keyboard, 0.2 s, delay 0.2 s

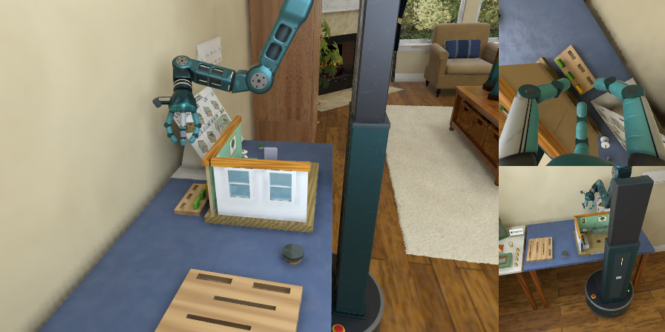R -239 418 1063, -8 97 -24, -19 22 96, 45, tips 0 -30 153, 27 16 153, -26 15 152. Base. Camera 631, -2 44 90, 100 5 0

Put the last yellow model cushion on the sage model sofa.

> d18 f45 w5 i4 q2 l3 x1
